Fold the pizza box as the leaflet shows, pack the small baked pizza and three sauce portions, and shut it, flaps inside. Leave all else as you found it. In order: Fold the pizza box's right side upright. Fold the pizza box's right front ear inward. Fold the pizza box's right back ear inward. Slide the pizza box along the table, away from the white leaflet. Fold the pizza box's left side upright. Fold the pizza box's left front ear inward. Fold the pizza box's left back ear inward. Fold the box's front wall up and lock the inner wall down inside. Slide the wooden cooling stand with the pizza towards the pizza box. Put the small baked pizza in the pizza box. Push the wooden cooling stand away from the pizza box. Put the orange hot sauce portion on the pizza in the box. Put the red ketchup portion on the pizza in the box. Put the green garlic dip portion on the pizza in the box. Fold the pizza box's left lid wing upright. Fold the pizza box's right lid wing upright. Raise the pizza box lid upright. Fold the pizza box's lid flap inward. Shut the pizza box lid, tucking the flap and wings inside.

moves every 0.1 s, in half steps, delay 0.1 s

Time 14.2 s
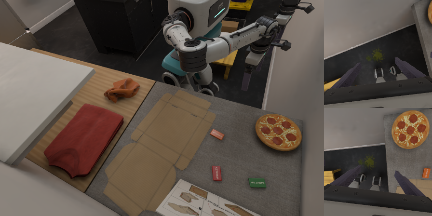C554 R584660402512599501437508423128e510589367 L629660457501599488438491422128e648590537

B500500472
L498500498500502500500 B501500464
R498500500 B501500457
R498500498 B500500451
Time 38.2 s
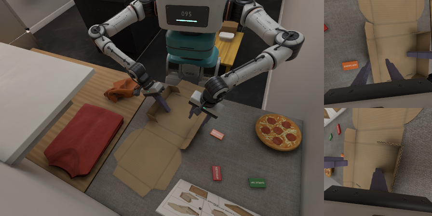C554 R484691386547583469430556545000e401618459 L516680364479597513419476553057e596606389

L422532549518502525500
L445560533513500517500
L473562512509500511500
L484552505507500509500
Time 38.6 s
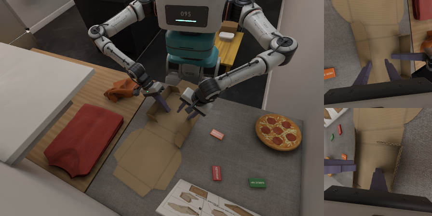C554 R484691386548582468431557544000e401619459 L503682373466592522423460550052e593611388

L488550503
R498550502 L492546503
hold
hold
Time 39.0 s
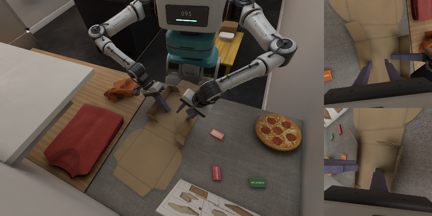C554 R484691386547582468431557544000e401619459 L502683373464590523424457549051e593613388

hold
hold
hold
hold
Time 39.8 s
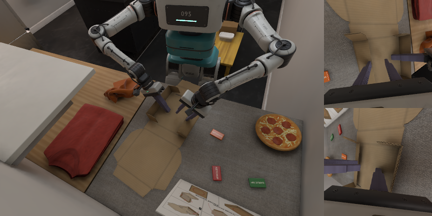C554 R484691386548582468431557544000e401619459 L501685374464590523424457549051e593614388

L530456479491500485460
L549444486489500483460
L564454501489502483460
R498542502 L580478515493500487462
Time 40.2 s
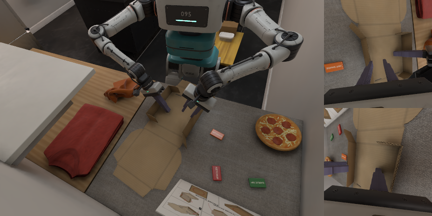C554 R484691386548582468431557544000e401619459 L510676372474595516420470552028e595607389

R500536502 L591496530497500492500
R500528500 L596504540498500494500e587490537
R500522500e507496489 L596506540498500494500e586492543
R500520500 L590512539e578504546
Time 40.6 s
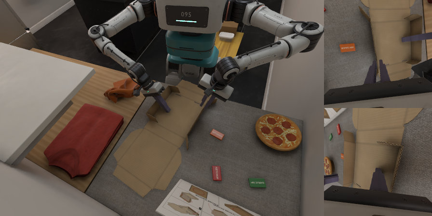C554 R484691386547583469430556545000e401618459 L530674380480597512418477553000e612603395

L581524535500502496500e570508546
L552552524
L521572514502500498500
L504566528
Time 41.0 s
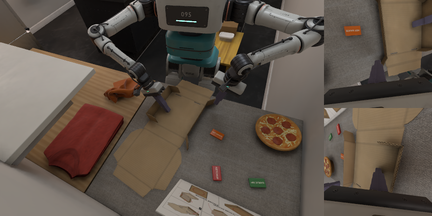C554 R484691386547583469430556545000e401617458 L545682387482598511418479554000e627605404

L498542546
L481522558
L463508557
L443502543500500496500e451496462
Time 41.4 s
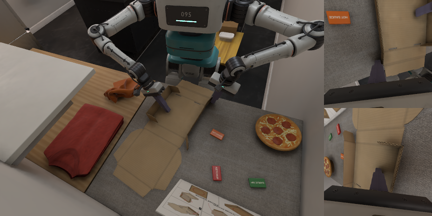C554 R484691386546583469430556545000e401617458 L542690397482598511418479554000e627609404

L432502522498500494500e426492450
L429504492495500492500
L435504467493500489500
L451502446493500489500
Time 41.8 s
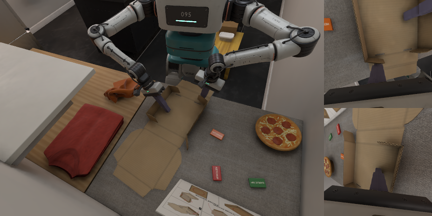C554 R484691386546583469430556545000e401617458 L528690400488599508417486554000e612608395

L470502434493500491500
L491502439496500494500
L504502453
L508502473
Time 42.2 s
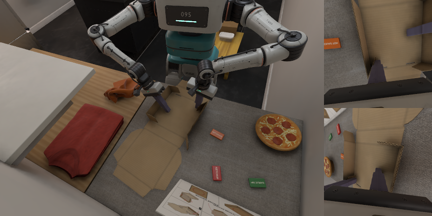C554 R484691386547583469430556545000e401617458 L522690387495600504416493555000e599607390

hold
hold
hold
hold
hold
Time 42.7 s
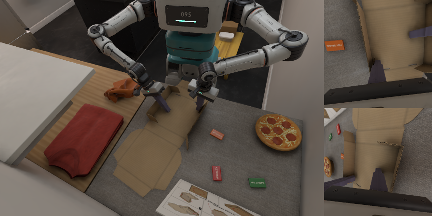C554 R484691386547583469430556545000e401617458 L523690385494600504416493555000e600607390

L500504498
hold
L500504498
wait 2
L496484518
L493460539e504474502
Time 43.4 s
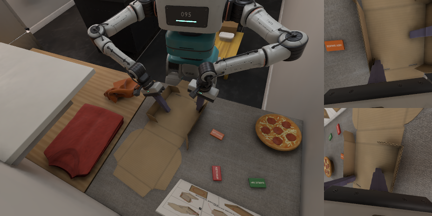C554 R484691386547583469430556545000e401617458 L523690386494600504416493554000e600607390

L495436537502500502500e506464503
L498428518502500506500
L493448470501498512500
L487476423501498516500
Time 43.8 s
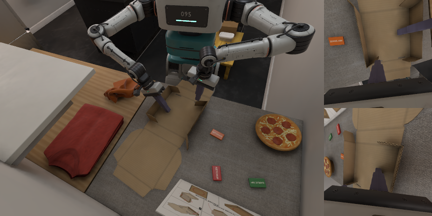C554 R484691386547583469430556545000e401617458 L522676392491599504417490555000e602601391

L482492401500498518500
L481500397498496518500
L481502397498496518500e498514498
L481502397498498518500e492510497
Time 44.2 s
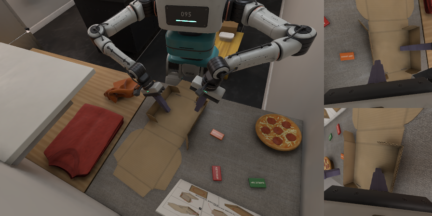C554 R484691386547583469430556545000e401617458 L518674371477597503418479553000e605603392

L481502397498498518500e483516493
L481502397498496520500e479518494
L481506399496496520500
L484516407495496516500
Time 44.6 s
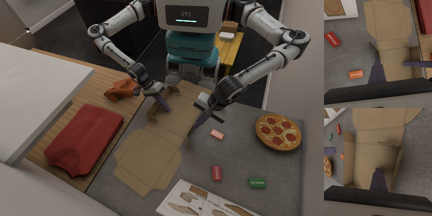C554 R484691386547583469430556545000e401617458 L514673348463593502421467551000e601607390

L487544437497498510500
L489568465
L480568478498500502500
L466554481
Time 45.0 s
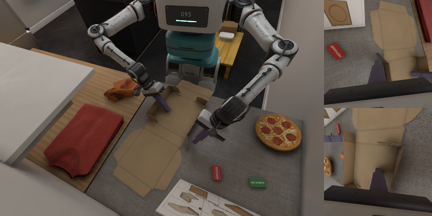C554 R484691386547583469430556545000e401617458 L512684336457590500423463551000e594614389

L447530488
L434510500
L433504520498498498500e459492495
L443502539496498494500
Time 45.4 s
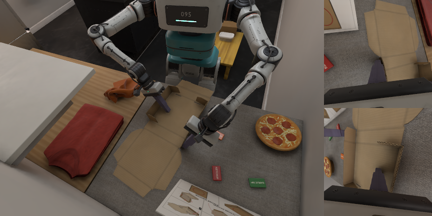C554 R484691386547583469430556545000e401617458 L499689335457590500423463551000e583618388

L460502552491500485500
L481504560486500477500
L507504562482500473500
L529506562484500473500
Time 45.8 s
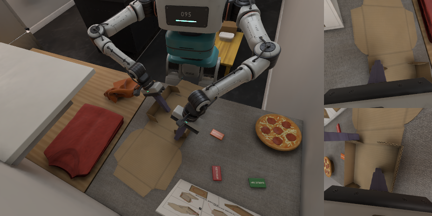C554 R484691386547583470430556545000e401617458 L493689346469594490418479554000e579613387

R496524498502502504500e504506496 L544508548490500481500e520468500
L550504524495500488500
L547504512
L538504503
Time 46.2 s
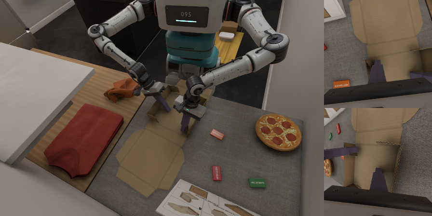C554 R485691386546583470430556545000e401617458 L502689356481597483417493555000e584606387

L522502498
L508502497
hold
hold
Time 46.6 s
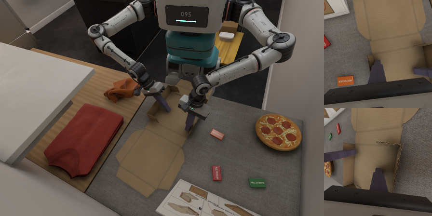C554 R485691386546583470430556545000e401617458 L506689356480597483417493555000e589606388

Re504520500
R498522498e502536506
Re505546508
Re505552512
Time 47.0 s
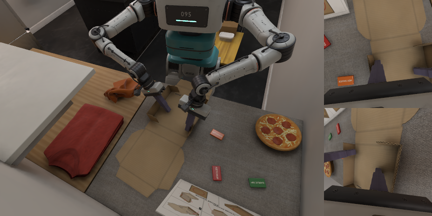C554 R485691386546583470430555545000e401620459 L506689356481597483417493555000e589606387

Re507552511
R496522498e509548509
hold
hold
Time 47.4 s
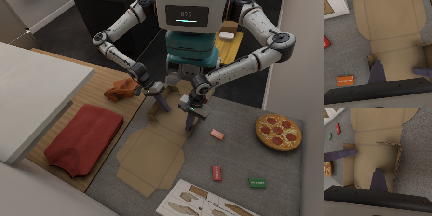C554 R485691386546583470430555545000e402629461 L506689356481597483417493555000e589606388

L496500498
L476482496500496500500
L455460492502494502500
L457438492506494505500
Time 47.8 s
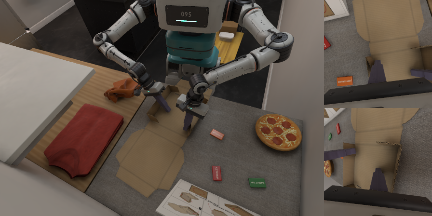C554 R485691386546583470430555545000e402630462 L503686356481597483416492553000e587605387

R496518498 L470428497511498509500
R496502498 L486450521519502512500
R500480500502500504500 L498482546527504516500e532504503
R512452505501490508500 L505502558532506517500
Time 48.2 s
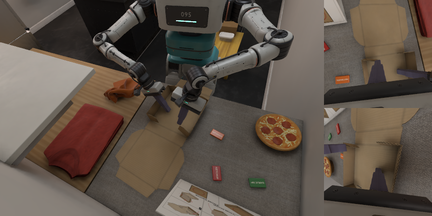C554 R484690386546584470430554546000e402630461 L497674359473596495416480551000e585602387

R531434513499478514500 L507508560531506515500
R542444517502474522500 L507522560531506515500
R546460516502476524500 L507536554529506514500
R544470520502474524500 L505556534519504508500
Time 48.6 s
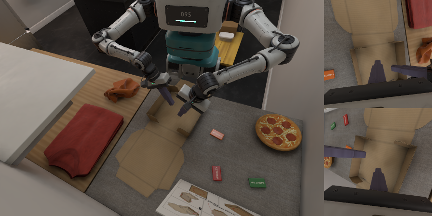C554 R491678389539589477417545534000e406623454 L499677372462591518423458547000e592608388

R538476523500472522500 L501568514508502503500
R534484521498470518500 L500546504
R530490522497468516500
R526494524497466514500
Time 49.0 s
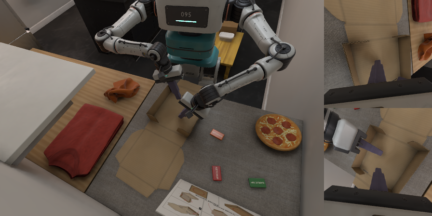C554 R500673394528595484406530514000e415616443 L499688375460588525425453546000e594617389

R524496524497466512500
R522498524497466512500
R520500524497466512500e521480484 L500502500
R522500524495466510500e521482486 Le502494500
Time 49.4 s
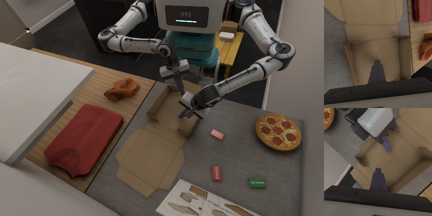C554 R505672399522597488403520488000e421613439 L499688375460588525424453546000e594617389

R522498524495466510500
R520498524497466512500
R520498522497468512500
R522498522497468512500
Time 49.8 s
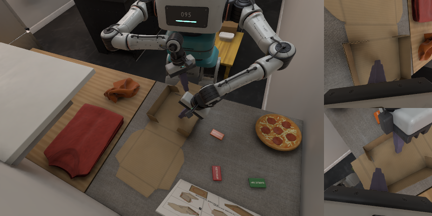C554 R510672405516598490408511462000e427609435 L499688375460588525424453546000e593616389

R522498524497466512500
R522498524497466510500
R520498522495466510500
R520498522495466512500
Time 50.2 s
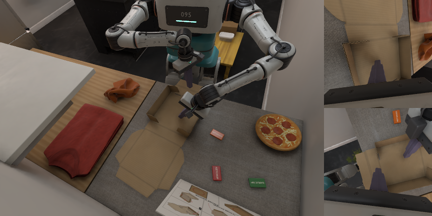C554 R514671410510599490421501439000e434607432 L499688375460588525424453546000e593616389

R522500524497466512500
R524504528497468512500
R527508534497468510500
R534524547497476508500
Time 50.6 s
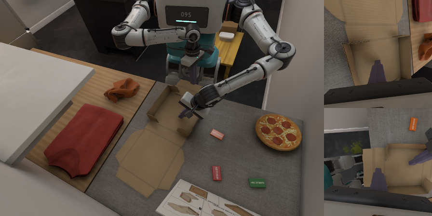C554 R520672416503599488439492421000e442604429 L499688375460588525424453546000e593616389

R537536553499486506500
R525526536500492502500
hold
R500502502
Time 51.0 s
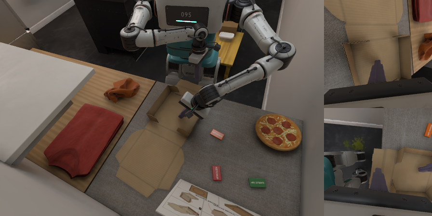C554 R526677425500599487448489415000e450606427 L499688375460588525424453546000e593616389

hold
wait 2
L500498500
hold
hold
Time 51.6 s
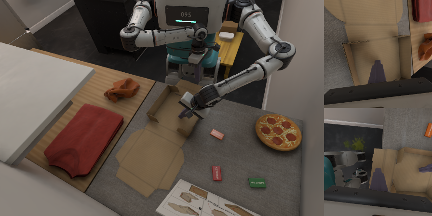C554 R526677425501599488448490415000e450606427 L499688375460588525424453546000e594616389

hold
R500520500496500502540e506500499 L498516500e498500500
R498542500492500505540e514506497 L498532500e494514501
R498550500492500505540 L500538500
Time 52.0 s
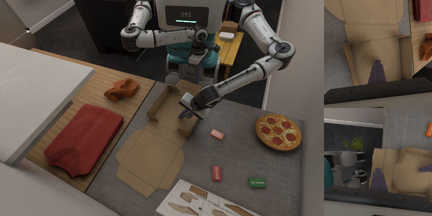C554 R525681425499599486448487415000e451606427 L499690375460588524424453546000e593616389

R498548500492502503540 L500538500500498500500
R498540498496502502540 L500540500
R498528496500500500540
R498522494500500500528
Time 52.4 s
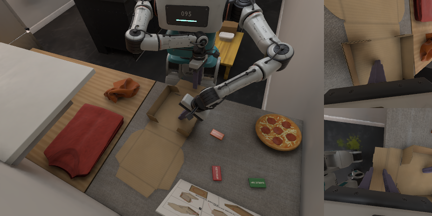C554 R525690425497598481448482416047e454610426 L499691375459588525425452546000e593618389

R496520494
R491512483
R484502471
R486494475
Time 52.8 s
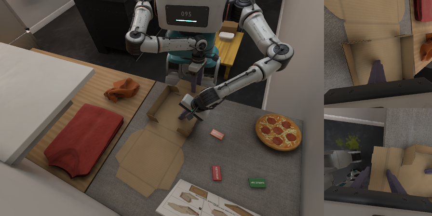C554 R524693423496598481448482416064e454612427 L499691375459588525425452545000e593618389

R493486487
R493482487
R493480487
R491478485500500500500
